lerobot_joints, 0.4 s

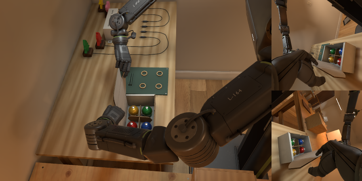R joints 71 23 -104 54 -31 54 48, 564 -51 206, 27 36 -89, -55 82 16, 25, tips 12 14 105, 13 65 105, 6 37 62, -8 33 56, -18 33 50. L joints 65 41 -92 59 142 -61 -134, 553 187 207, 30 -33 -89, 47 87 -16, 24, tips 13 -14 104, 13 -65 105, 5 -36 62, -9 -34 56, -18 -32 50. Torso joints 934. Base. Camera 344 646 983, 15 -61 -78, -99 -12 -10
{"right_j1.pos": 71.0, "right_j2.pos": 23.3, "right_j3.pos": -104.3, "right_j4.pos": 54.0, "right_j5.pos": -30.7, "right_j6.pos": 54.3, "right_j7.pos": 48.1, "right_grip.pos": 31, "right_thumb_x.pos": 12.2, "right_thumb_y.pos": 13.8, "right_thumb_z.pos": 104.8, "right_index_x.pos": 12.6, "right_index_y.pos": 64.9, "right_index_z.pos": 105.2, "right_middle_x.pos": 5.7, "right_middle_y.pos": 37.0, "right_middle_z.pos": 62.2, "right_ring_x.pos": -8.1, "right_ring_y.pos": 33.3, "right_ring_z.pos": 55.7, "right_little_x.pos": -17.6, "right_little_y.pos": 32.8, "right_little_z.pos": 49.9, "left_j1.pos": 65.0, "left_j2.pos": 40.5, "left_j3.pos": -92.5, "left_j4.pos": 58.9, "left_j5.pos": 141.6, "left_j6.pos": -61.3, "left_j7.pos": -133.9, "left_grip.pos": 30, "left_thumb_x.pos": 13.1, "left_thumb_y.pos": -13.8, "left_thumb_z.pos": 104.3, "left_index_x.pos": 13.2, "left_index_y.pos": -65.0, "left_index_z.pos": 105.5, "left_middle_x.pos": 5.2, "left_middle_y.pos": -36.3, "left_middle_z.pos": 62.0, "left_ring_x.pos": -8.6, "left_ring_y.pos": -33.5, "left_ring_z.pos": 55.7, "left_little_x.pos": -18.1, "left_little_y.pos": -32.4, "left_little_z.pos": 49.7, "t1.pos": 933.9, "forward.pos": 0.0, "left.pos": 0.0, "turn_left.pos": 0.0}

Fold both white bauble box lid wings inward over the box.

{"right_j1.pos": 69.6, "right_j2.pos": 28.0, "right_j3.pos": -105.9, "right_j4.pos": 64.6, "right_j5.pos": -31.2, "right_j6.pos": 36.8, "right_j7.pos": 55.9, "right_grip.pos": 31, "right_thumb_x.pos": 12.3, "right_thumb_y.pos": 13.5, "right_thumb_z.pos": 104.8, "right_index_x.pos": 12.6, "right_index_y.pos": 65.5, "right_index_z.pos": 105.2, "right_middle_x.pos": 5.6, "right_middle_y.pos": 37.0, "right_middle_z.pos": 62.3, "right_ring_x.pos": -8.1, "right_ring_y.pos": 33.3, "right_ring_z.pos": 55.8, "right_little_x.pos": -18.2, "right_little_y.pos": 32.7, "right_little_z.pos": 49.9, "left_j1.pos": 59.3, "left_j2.pos": 45.2, "left_j3.pos": -88.5, "left_j4.pos": 68.3, "left_j5.pos": 138.1, "left_j6.pos": -46.4, "left_j7.pos": -124.7, "left_grip.pos": 30, "left_thumb_x.pos": 13.8, "left_thumb_y.pos": -14.4, "left_thumb_z.pos": 103.9, "left_index_x.pos": 13.7, "left_index_y.pos": -65.2, "left_index_z.pos": 105.9, "left_middle_x.pos": 5.2, "left_middle_y.pos": -36.3, "left_middle_z.pos": 62.1, "left_ring_x.pos": -8.7, "left_ring_y.pos": -33.5, "left_ring_z.pos": 55.7, "left_little_x.pos": -17.8, "left_little_y.pos": -32.4, "left_little_z.pos": 49.7, "t1.pos": 933.9, "forward.pos": 0.2, "left.pos": 0.1, "turn_left.pos": 0.0}
